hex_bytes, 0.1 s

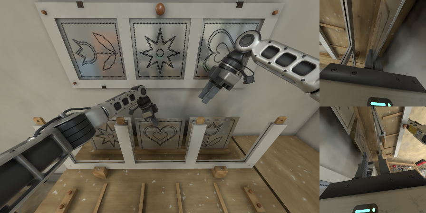R 177 195 383, -46 89 0, 1 1 -100, 31. L -21 401 468, 38 92 0, 0 0 100, 2. Base. Head 0 32. Camera 1378, 0 52 85, 100 0 0

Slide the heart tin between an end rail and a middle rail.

800800800800800800B887D1800790800800800FFF800800800800800
